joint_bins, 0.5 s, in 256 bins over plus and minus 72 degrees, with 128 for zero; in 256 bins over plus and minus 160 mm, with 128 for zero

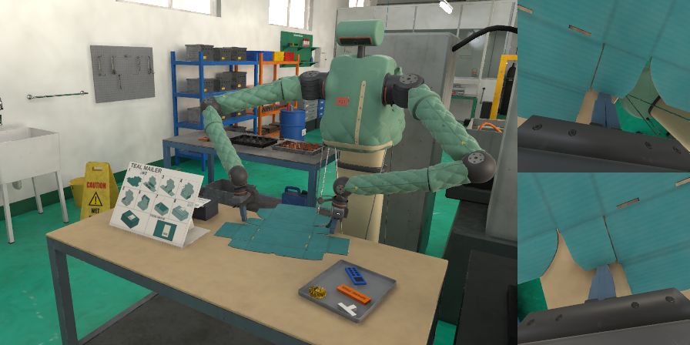R joints 68 61 -106 110 72 -56 -45, 599 -327 16, -4 14 -99, 99 15 -2, 0. L joints 59 42 -104 121 49 -67 19, 498 68 15, 4 -14 -99, -94 -35 1, 0. Torso joints 852. Base. Camera 2020 574 745, -83 -48 -29, -51 86 2

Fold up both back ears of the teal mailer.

129 130 130 129 146 134 109 0 129 130 130 131 126 141 122 12 128 128 128 128
